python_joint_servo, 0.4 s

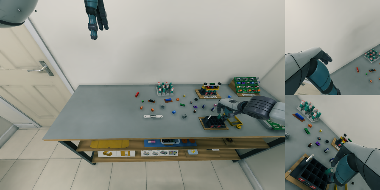R joints 49 90 -53 118 39 -45 49, 578 -536 80, 2 -19 -98, 100 0 2, 10, tips 21 36 152, 23 80 154, 9 54 86. L joints 111 42 -50 113 69 -111 57, 656 159 552, 0 0 -100, -100 0 0, 119, tips 21 14 152, 30 -130 154, 6 -130 154. Torso joints 496. Base. Camera 187 -2 647, 72 -1 -70, -2 -100 0
right.servo_j([0.863, 1.567, -0.928, 2.059, 0.675, -0.787, 0.859])
right.gripper.move(0.010)
right.move_thumb(0.021, 0.036, 0.152)
right.move_index(0.023, 0.080, 0.154)
right.move_middle(0.009, 0.054, 0.086)
left.servo_j([1.930, 0.737, -0.875, 1.974, 1.204, -1.941, 1.000])
left.gripper.move(0.119)
left.move_thumb(0.021, 0.014, 0.152)
left.move_index(0.030, -0.130, 0.154)
left.move_middle(0.006, -0.130, 0.154)
torso.move(0.496)
base.move(0.000, 0.000, 0.000)

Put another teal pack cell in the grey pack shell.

right.servo_j([0.919, 1.488, -0.868, 2.035, 0.777, -0.856, 0.684])
right.gripper.move(0.016)
right.move_thumb(0.022, 0.033, 0.153)
right.move_index(0.023, 0.083, 0.155)
right.move_middle(0.008, 0.055, 0.092)
left.servo_j([1.930, 0.735, -0.877, 1.971, 1.203, -1.940, 0.998])
